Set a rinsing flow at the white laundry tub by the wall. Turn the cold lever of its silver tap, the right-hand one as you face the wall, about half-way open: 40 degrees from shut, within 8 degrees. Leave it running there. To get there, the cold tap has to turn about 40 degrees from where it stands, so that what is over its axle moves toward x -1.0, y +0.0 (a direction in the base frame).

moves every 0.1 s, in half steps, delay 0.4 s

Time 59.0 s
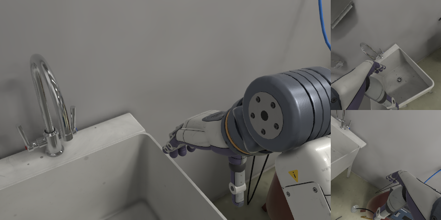C539 R611612403500600500447500585096t515488623i521606624m504606625r487607622l472604602e700595399 L519597333500600500553500415096t515512623i521394624m504394625r487393622l472396602e558597252

hold
B503500495
B511500481
B523500463
B532501447
B539503436
B540504433
B537506437
B531507446
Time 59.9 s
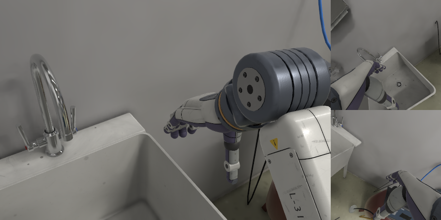C539 R616612411500600500453499588096t515488623i521606624m504606625r487607622l472604602e703595401 L520597348500600500547501412096t515512623i521394624m504394625r487393622l472396602e554597261

B522505461
B511503479
hold
hold
hold
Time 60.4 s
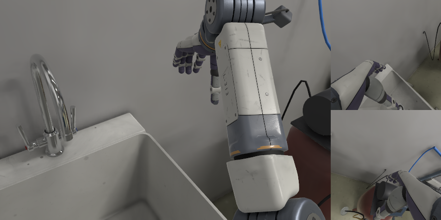C539 R631612437500600500473500596096t515488623i521606624m504606625r487607622l472604602e714595407 L523597397500600499527500404096t515512623i521394624m504394625r487393622l472396602e538597304

hold
hold
hold
hold
hold
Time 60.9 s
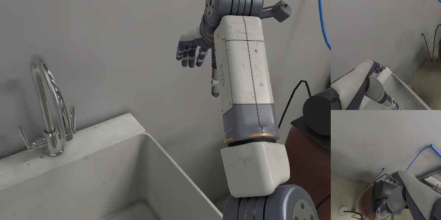C539 R632612438500600500475500597096t515488623i521606624m504606625r487607622l472604602e716595408 L524597399500600500525500403096t515512623i521394624m504394625r487393622l472396602e536597311

hold
L497502503t500499500i500501500m500501500r500501500l500501500
L482514511498498506500t500489501i500512501m500512500r500512500l500509505
L465528521499496512500t500488501i500514501r500512500l500508504
L444546536499494518500t500486501i500513500m500512500r500512500
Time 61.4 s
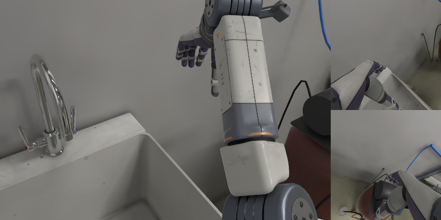C539 R632612438500600500475500597096t515488623i521606624m504606625r487607622l472604602e716595408 L524597400500600500525500403096t515512623i521394624m504394625r487393622l472396602e536597311

L428556546498494522500t500487500i500512500m500512500r500512500l501511503
L418562551497492526500t500494500i500505500m500511500r500511500l500506502
L417564551495490530500t500495500i500505500m500505500r500505500l500505501
L419562549497490530500t500497500r500503500l499501499
L420562547497492532500t500484499i500508500m500502500l499499499
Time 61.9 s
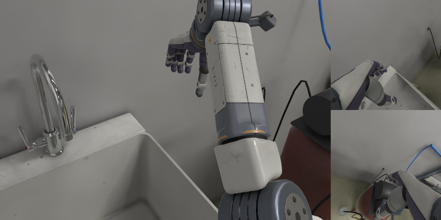C539 R633612438500600500475500597096t515488623i521606624m504606625r487607622l472604602e716595408 L516603405491600499528501404074t515498625i521410625m504408625r488407622l473407608e535598313

L418562547497492532500t500495500i500503500l499497498
L416562546496490534500t500502500i500499500l499497499
L416562546496488536500l499496499
L416560546497488539500
L418558545497490539500
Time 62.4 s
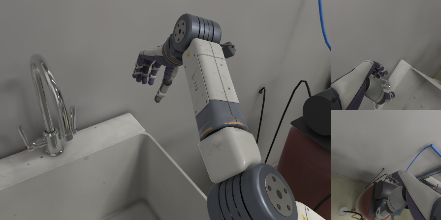C539 R632612438500600500475500597096t515488623i521606624m504606625r487607622l472604602e716595408 L494619417467594494534506406051t515484624i521420625m504416625r488416622l473418611e532601320

L420556539497490539500
L423552536497488541500
L430546532497488539500e495526555
L442538527496490534500e487536546
L449532518498492529500e483540537
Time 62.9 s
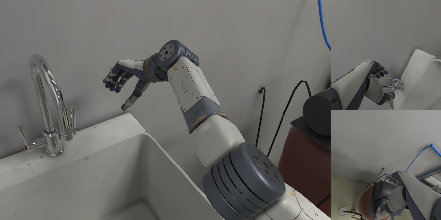C539 R632612438500600500475500597096t515488623i521606624m504606625r487607622l472604602e716595408 L472633428441580486539513409057t515489624i521418625m504417625r488417622l473417611e532602332

L461522512498494522500e492526527
L477514508499496516500
L490506505499498510500
L496502501
L496500499
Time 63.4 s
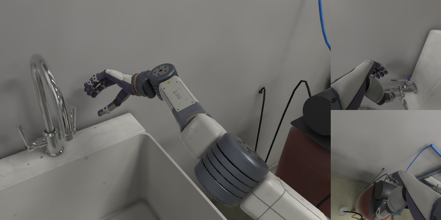C539 R632612438500600500475500597096t515488623i521606624m504606625r487607622l472604602e716595408 L456643434423559478542522412057t515489624i521418625m504417625r488417622l473417611e530609344

hold
hold
hold
L485512502t500494500i500505500m500505500r500505500l500497498
L468524501l500497498
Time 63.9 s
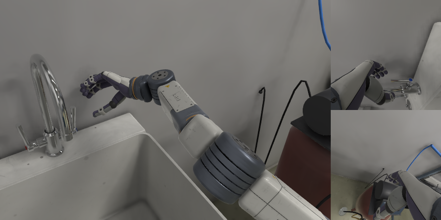C539 R632612438500600500475500597096t515488623i521606624m504606625r487607622l472604602e716595408 L454644435420555476542524412057t515489624i521418625m504417625r488417622l473417611e530611347

L452536501i500505500m500505500r500505500l499497498
L444540500t500496500i500505500m500505500r500505500l499497498
L445538496t500496500i500505500m500505500r500505500l499497498
L452532494t500496500i500505500m500505500r500505500l499493498
L462526493t500496500i500505500m500505500r500505500l499492498
L471520494t500496500i500505500m500505500r500505500
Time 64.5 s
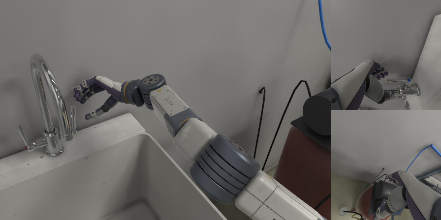C539 R632612438500600500475500597096t515488623i521606624m504606625r487607622l472604602e716595408 L447649435420555476542524412046t515484624i521423625m504423625r488422622l473417611e529614349

L478514496t500496500i500505500m500505500r500505500
L485510496t500496500i500505500m500505500r500505500
L492506498t500496500i500505500m500505500r500505500
L494504498t500496500i500505500m500505500r500505500
Lt500496500i500505500m500505500r500505500
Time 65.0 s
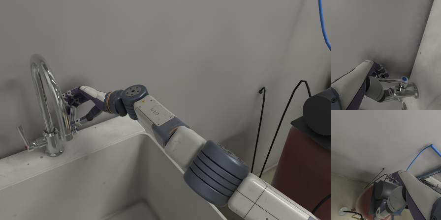C539 R632612438500600500475500597096t515488623i521606624m504606625r487607622l472604602e716595408 L437656434420555476542524412032t515478624i521431625m504431625r488430622l472410609e527621353

L498500499499500502500t500496500i500505500m500505500r500505500
L501500496503500503500t499496500i500505500m500505500r500505500
L504500493507500504500t499496500i500505500m500506500r500505500
L508500486512500508500t500496500i500506500m500506500r500505500
L511502482518500511500t500496500i500506500m500506500r500506500
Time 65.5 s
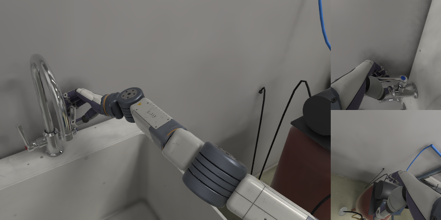C539 R632612438500600500475500597096t515488623i521606624m504606625r487607622l472604602e716595408 L435657433420555476542524412018t516472625i521439625m504439626r488438622l472410609e526623353

L513506477523500515500t500496500i500502499m500505500r500506500
L517508471525500515500t500495500
L517510470527500516500t500495500
L519514472525500515500t500495500m500501499
L515514477523500515500t500495500
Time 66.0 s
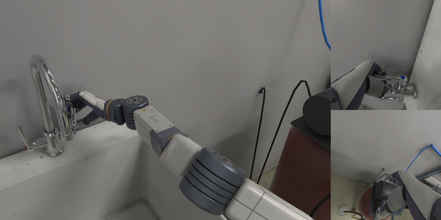C539 R632612439500600500475500597096t515488623i521606624m504606625r487607622l472604602e716595408 L436657431416551482540535415008t515466625i522438628m504448626r488446622l472410609e525621348

L514514481519502514500t500497499i499509498m500502499r500503500
L510512486514502510500t501486494i499515495m500505498l500501500
L507510490t503475487i498523492m501509496
L504506495504500501500t504469481i498527489m501510494l500502501
L503504497t502482489i499520492m500506496l500503501
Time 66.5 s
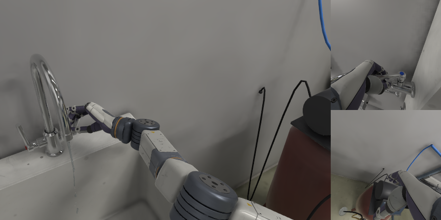C539 R632612439500600500475500597096t515488623i521606624m504606625r487607622l472604602e716595408 L440659426410543491534557425001t515459625i522436627m504449625r488449622l472409609e520625337

Lt503479486i499524489m500506496
Ll500501500
Li499524490
Lt502489494i502515495m500502500
L507500498t500499500i503503500m499500500
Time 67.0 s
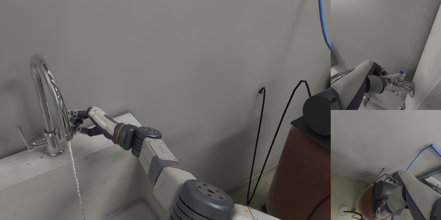C539 R632612438500600500475500597096t515488623i521606624m504606625r487607622l472604602e716595408 L440660425409540494532562428000t517446619i522440626m504456622r488452622l472413610e518628335

L508500500t500502500i501499500m500498500r500498500
L508500500t500504500i501497499m500495500r500495500l500498500
L510500501t500512502i500494498m499486501r500486500l500494498
L510498501t499529505i501483498m498467503r500477501l501487495
L512496501t498540506i501472499m499454502r498468501l500489495
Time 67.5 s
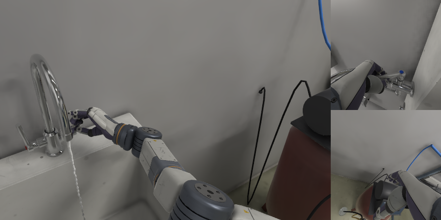C539 R632612438500600500475500597096t515488623i521606624m504606625r487607622l472604602e716595408 L440660424409540494532562428000t516447619i520438627m504457621r488452622l472413610e518628335

L514494502t499536503i501473499m501471502r499476500l500491496
L525490501t499523501i501489500m502485501r501487499
L541480502t500511500r501491499l500495497
L561468499t500505500i500504501
L577452493
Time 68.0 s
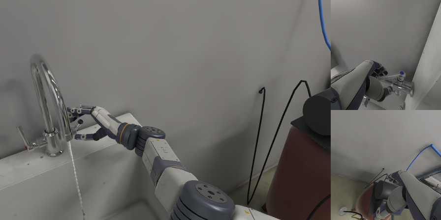C539 R633612438500600500475500597096t515488623i521606624m504606625r487607622l472604602e716595408 L443659425409540494532562428050t515480625i521414625m503417624r487422623l472402605e518628334

L586440485
L587432479l499499500
L578430475l499501501e511470464
L564436473l500504502
L548448477l500506503
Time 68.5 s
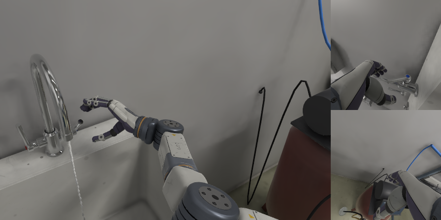C539 R632612438500600500475500597096t515488623i521606624m504606625r487607622l472604602e716595408 L456652424409540494532562428072t515497625i521409626m504410625r488410622l473399604e519624330

L532462482l500507503
L518476489l500504502
L508488494
hold
L500500500
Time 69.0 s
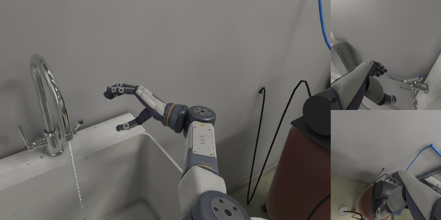C539 R633612438500600500475500597096t515488623i521606624m504606625r487607622l472604602e716595408 L473636418408540494532562428072t515497625i521409626m504410625r488409622l472404607e521619321

hold
hold
hold
hold
hold
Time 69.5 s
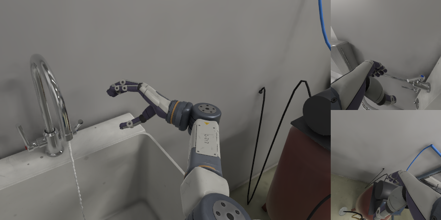C539 R632612438500600500475500597096t515488623i521606624m504606625r487607622l472604602e716595408 L475634417409540494532562428072t515497625i521409626m504410625r488409622l472407608e521618319

hold
hold
hold
hold
hold
